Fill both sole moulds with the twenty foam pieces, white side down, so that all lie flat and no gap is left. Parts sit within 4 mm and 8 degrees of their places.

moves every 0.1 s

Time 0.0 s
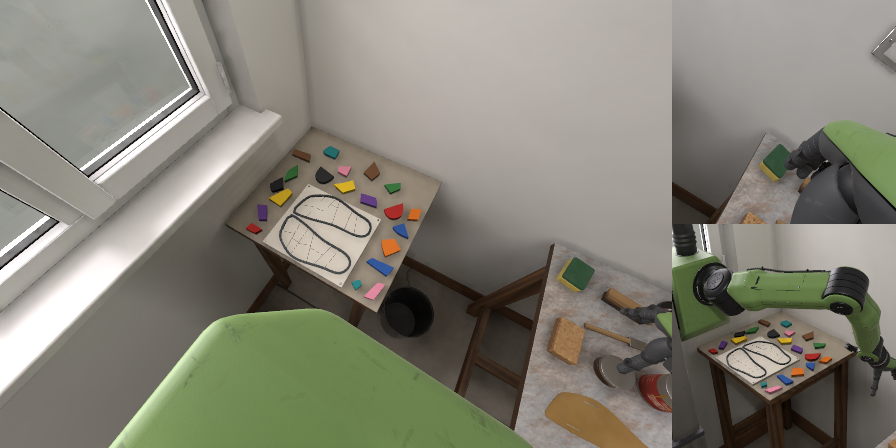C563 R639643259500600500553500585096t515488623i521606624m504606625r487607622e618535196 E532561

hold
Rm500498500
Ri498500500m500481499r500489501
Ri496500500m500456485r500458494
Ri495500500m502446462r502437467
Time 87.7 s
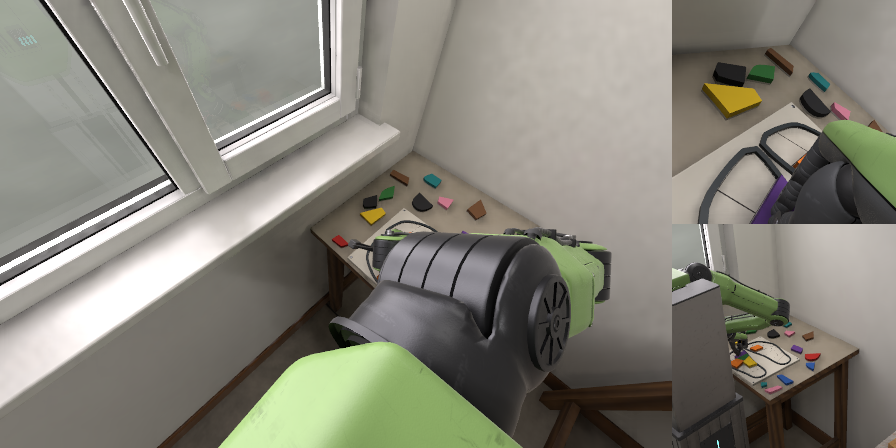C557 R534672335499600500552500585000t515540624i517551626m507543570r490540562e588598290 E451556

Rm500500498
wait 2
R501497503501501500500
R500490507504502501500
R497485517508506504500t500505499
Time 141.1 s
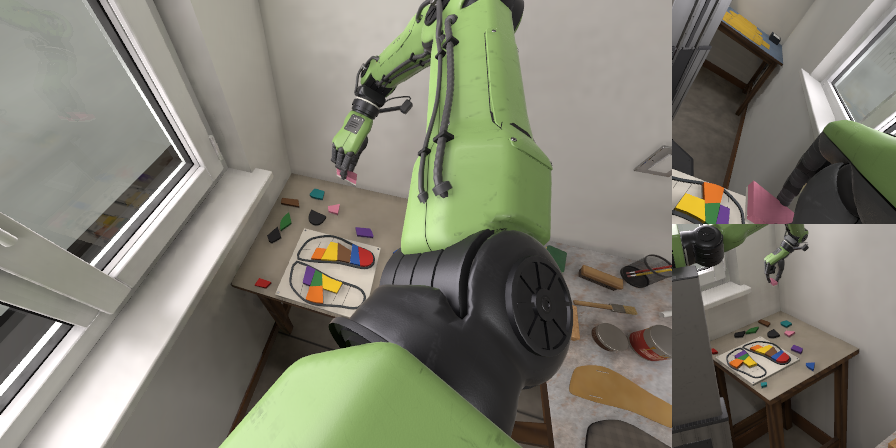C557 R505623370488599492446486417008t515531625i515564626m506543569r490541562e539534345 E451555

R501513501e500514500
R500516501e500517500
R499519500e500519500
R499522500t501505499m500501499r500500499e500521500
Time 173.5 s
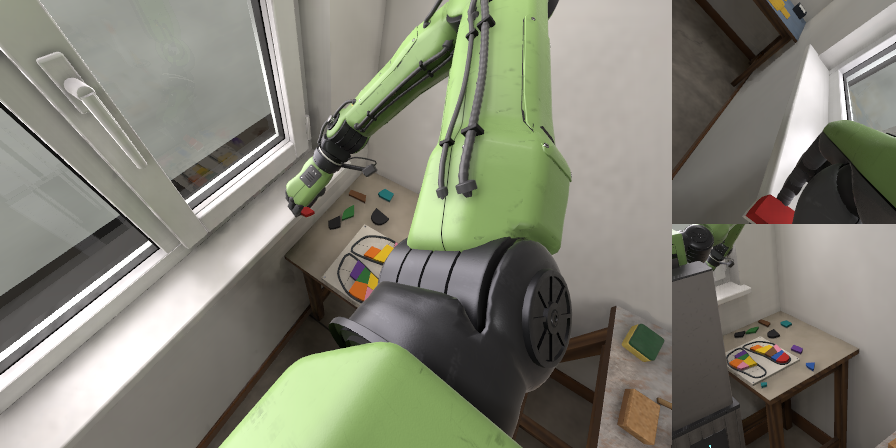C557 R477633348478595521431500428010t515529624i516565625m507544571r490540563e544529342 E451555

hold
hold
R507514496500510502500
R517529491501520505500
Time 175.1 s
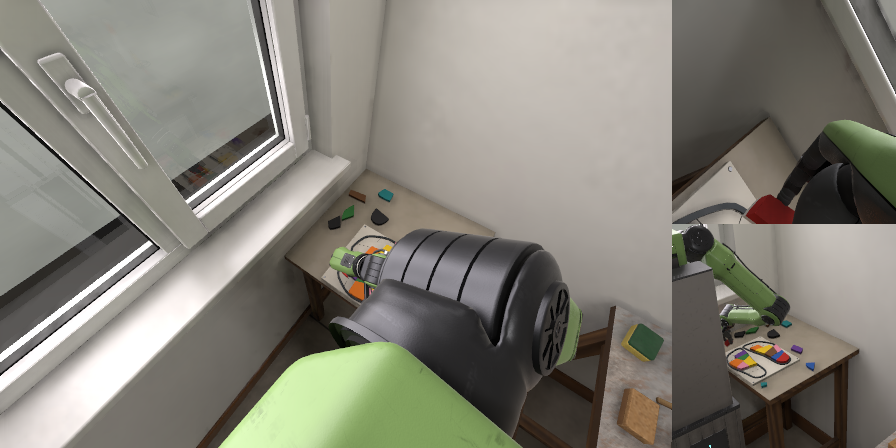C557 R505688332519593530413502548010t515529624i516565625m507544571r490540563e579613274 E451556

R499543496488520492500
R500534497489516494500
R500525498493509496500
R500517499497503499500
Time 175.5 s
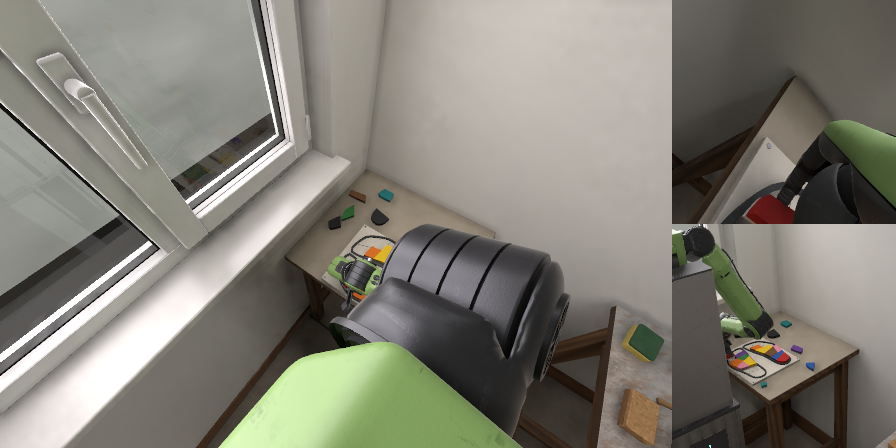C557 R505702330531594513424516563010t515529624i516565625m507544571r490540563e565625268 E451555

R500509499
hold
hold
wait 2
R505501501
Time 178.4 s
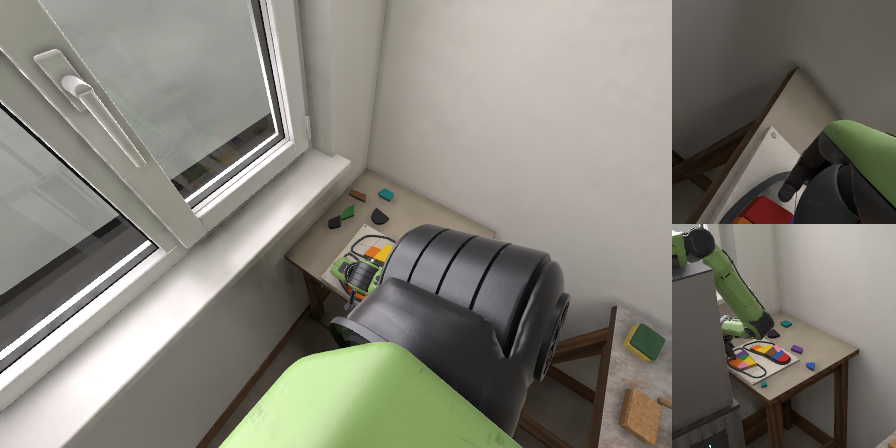C557 R508704330531594513425516564018t515524624i515570626m507544573r490540565e565625269 E451556

R501493500500501500500
R503488499500503500500
R509486497498509500500
R516486495495516500500t500499500i499501500
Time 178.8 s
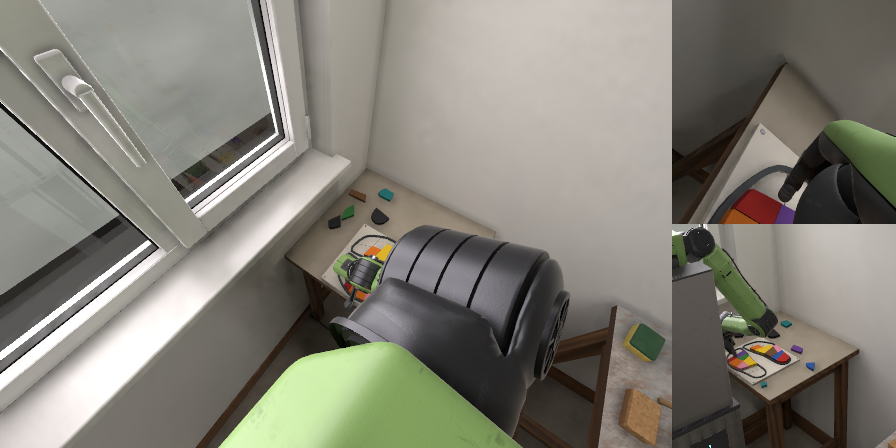C557 R511698329532595507432517571018t515524624i515570626m507544574r490540566e568622270 E451556

R521490493494522499500
R524494491493525497500i500501500
R526498489493527496500
R526501488494527495500t500499500
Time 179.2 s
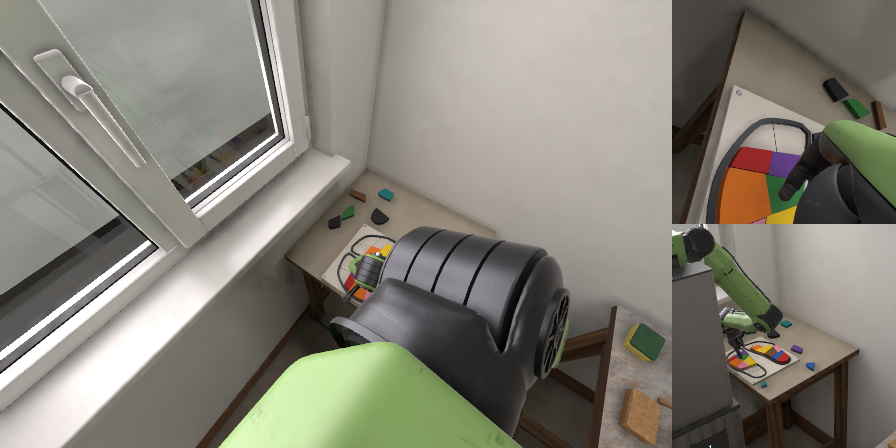C557 R522696324534593485464527589019t515523624i515571626m507544574r490540566e573619271 E451556

R525501487496528494500
R525500487497528494500i500501500
R524499486498527494500
R524499485499527493500t501499500
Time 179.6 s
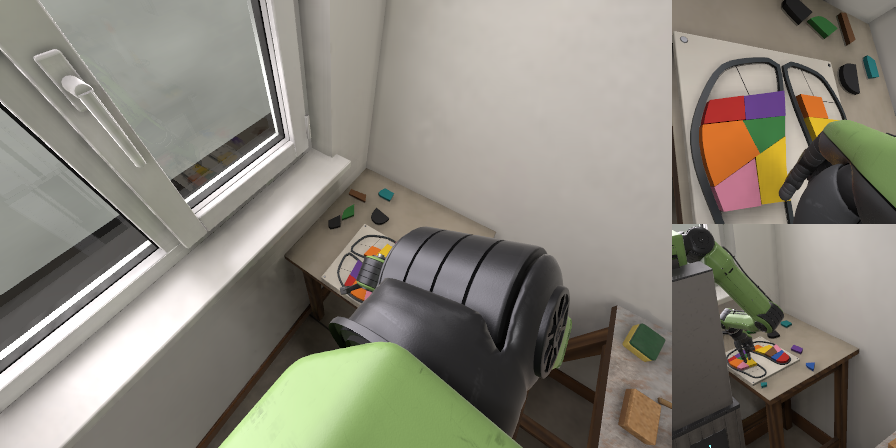C557 R532696317531589467506532594021t514522624i515572626m507544574r490540566e574618271 E451556

R524500484500527492500
R523502483501527492500i499501500
R523502482502527491500t500499500i500501500
R523502482503526491500
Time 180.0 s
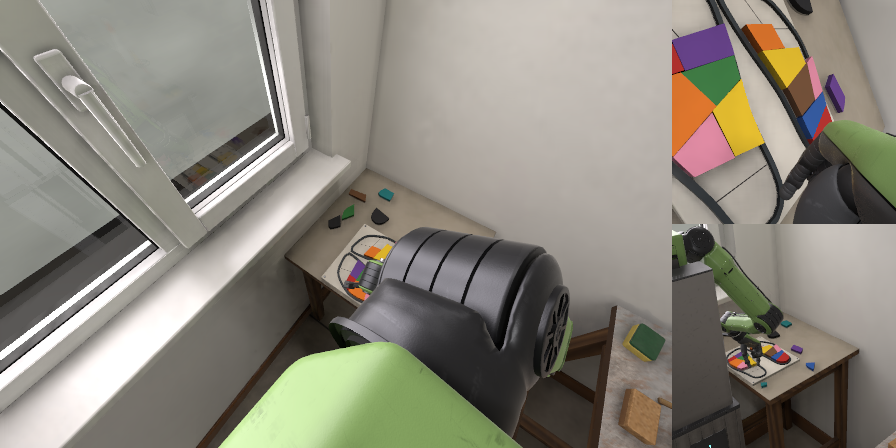C557 R542697309526586457548527583022t515521624i515573626m507544574r490540566e574618269 E451556

R523501481504526490500
R522500479504526489500
R520499478505525488500
R518497479505523488500
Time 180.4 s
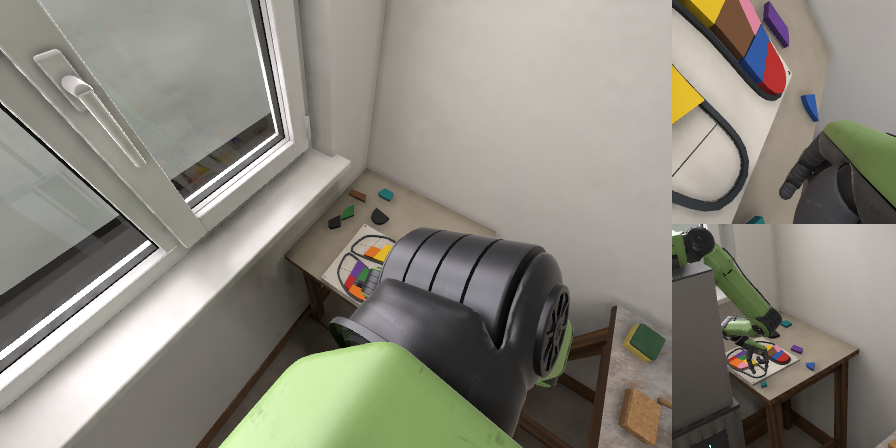C557 R552697299523586454580511559022t515521624i515573626m507544574r490540566e573619266 E451556

R515495482505520488500
R511494486504515490500
R506496493503508494500
R502498498
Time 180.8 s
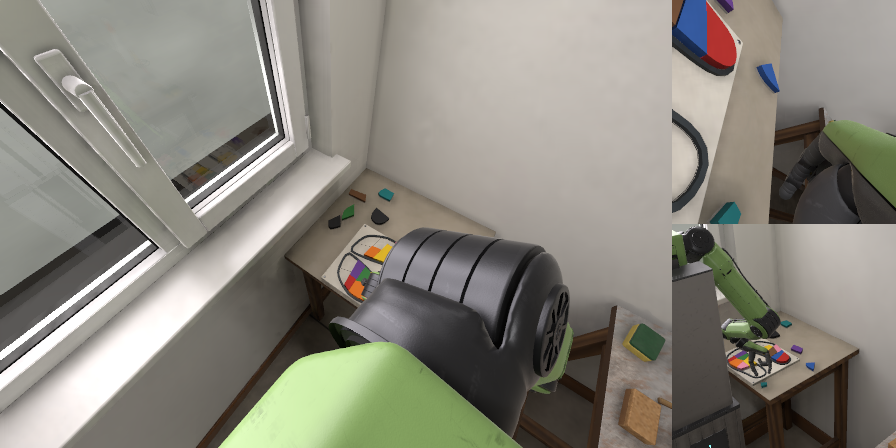C557 R556695294524586454590498543022t515521624i515573626m507544574r490540566e572620264 E451556

hold
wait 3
R499501500500500500500
hold
hold
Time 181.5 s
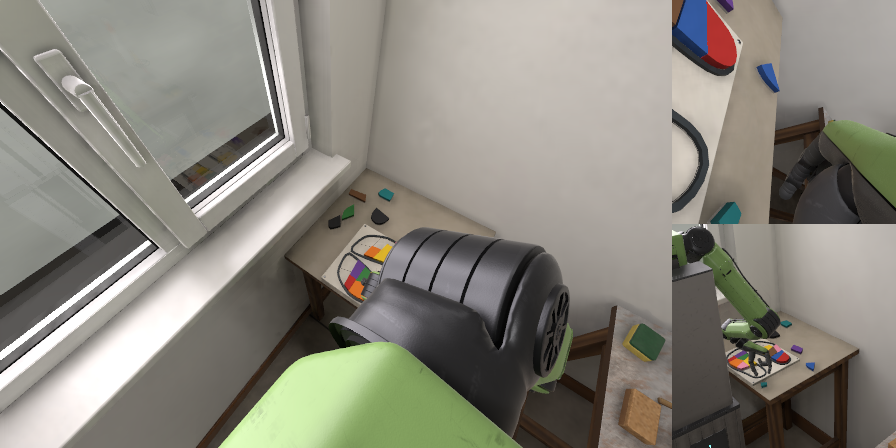C557 R556695294524585454590499544022t515521624i515573626m507544574r490540566e572620264 E451556

hold
R500502500e500503500
R500509500e500510500
R500517500e500517500
R500520500e500521500
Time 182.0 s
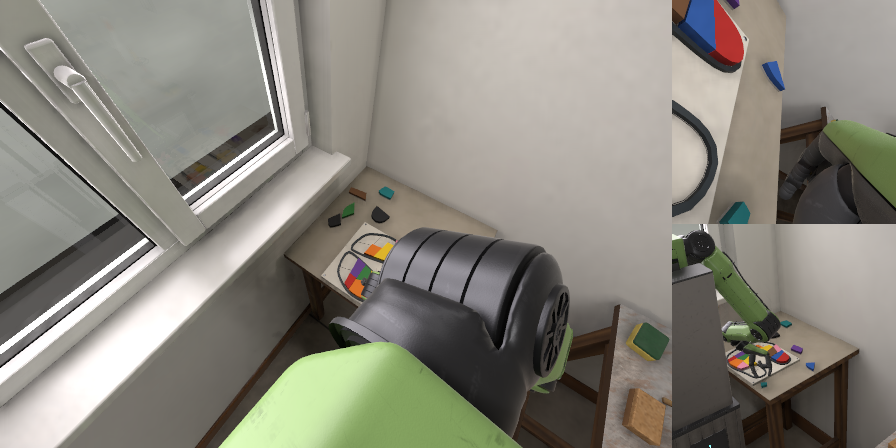C557 R556695294524585454590499544022t515521624i515573626m507544574r490540566e572620264 E451555

R499519500e500520500
R499513500e500513500
hold
hold
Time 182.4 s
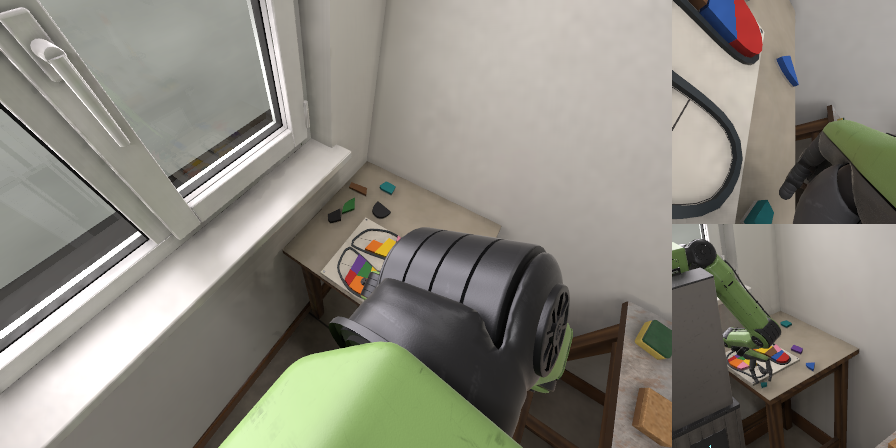C557 R555695294524585454590499544022t515521624i515573626m507544574r490540566e572620264 E451556

R501507499499500501500
R502514498
R501510499
R500503500500501500500
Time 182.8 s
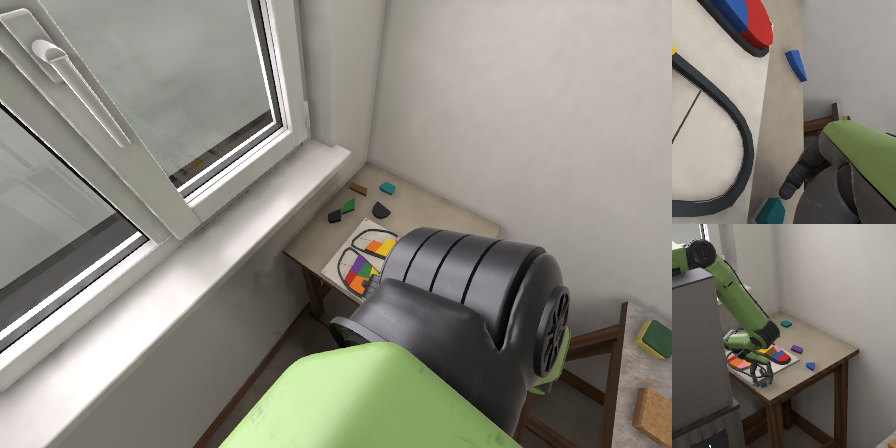C557 R556699294523585453590500543022t515521624i515573626m507544574r490540566e571621263 E451556

hold
R500500499t500504500i500495500
Rt500505500i500494500
Rt500505500i500494500
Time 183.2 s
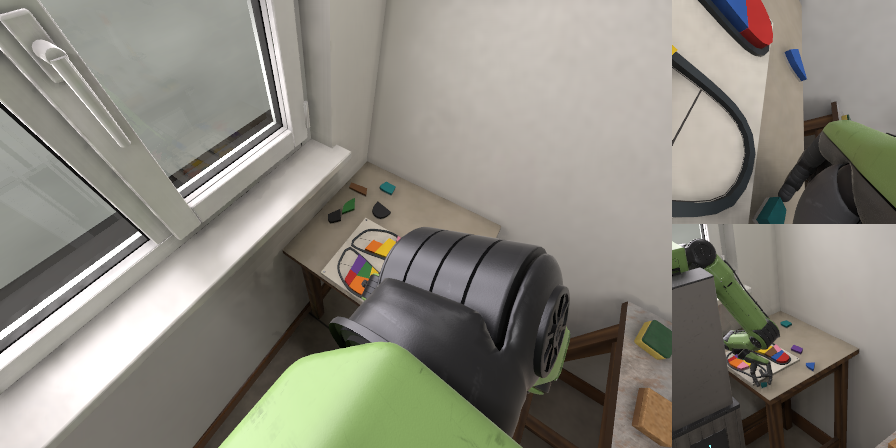C557 R556699294523585453590500543018t515524624i515569626m507544574r490540566e571621263 E451556

Rt500504500i500493500
Rt500504500i500493500
Rt500504500i500493499
Rt500503499i500495498m500500499
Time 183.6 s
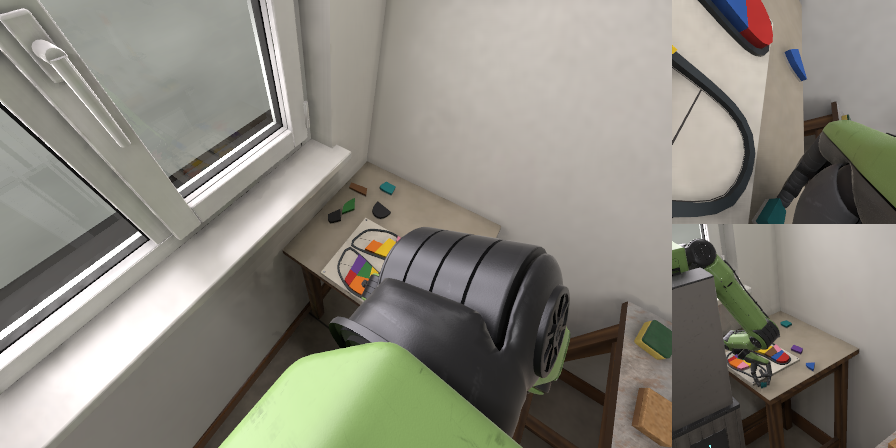C557 R556699294523585453590500543012t515526625i515564626m507544574r490540566e571621263 E451556

Rt500504499m500500497r500500498
Rt500505499r500500497
Rm500500497r500500497
Rm500500497r500500497
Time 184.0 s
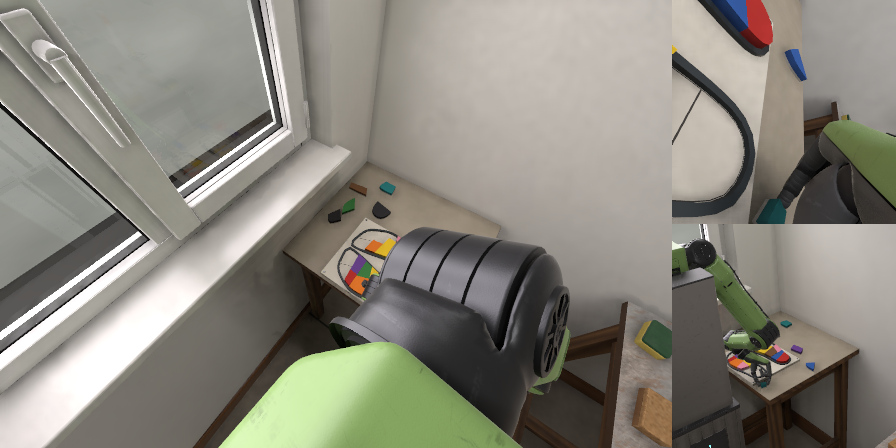C557 R556699294523585453590500543011t515527624i515563625m507544570r490540562e571621263 E451556

hold
hold
R500498500
R500491500e500491500
R500483500e500482500
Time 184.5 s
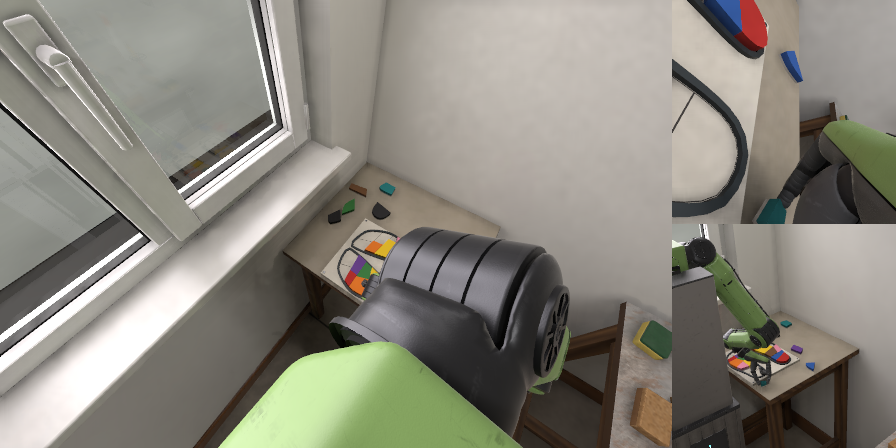C557 R556699294523585453590500543011t515527624i515563625m507544569r490540561e571622263 E451556

R500479500e500478500
R500480500e500480500
R500486500e500486500
hold
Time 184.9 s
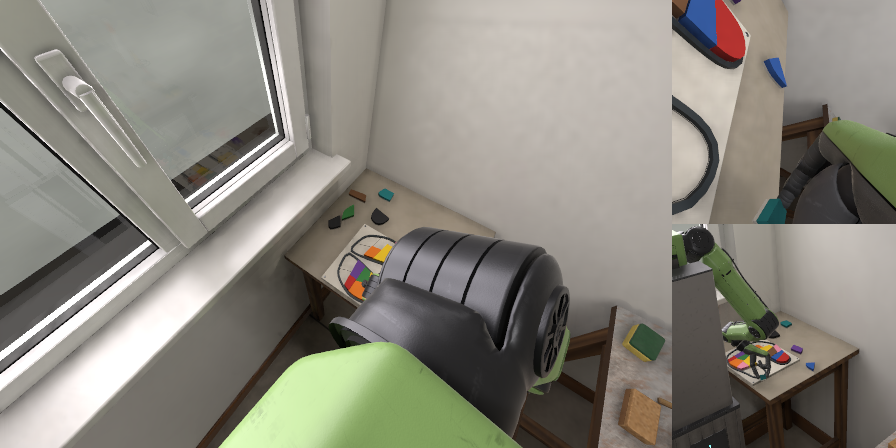C557 R556699294523585453590500543011t515527624i515563625m507544569r490540561e571621264 E451555

hold
hold
hold
R497493516500495500500
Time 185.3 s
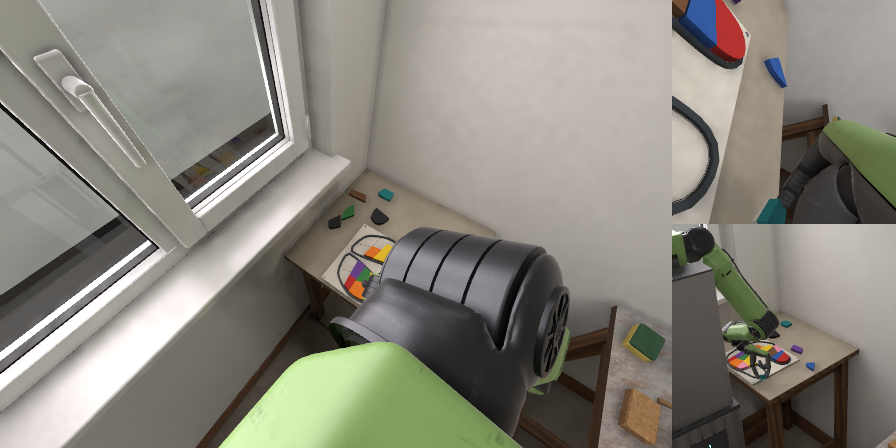C557 R556699294523585453590500543011t515527624i515563625m507544569r490540561e571621263 E451556

R495488534500491501500
R492491546500489501500
R492497552499489501500
R492497554499489501500
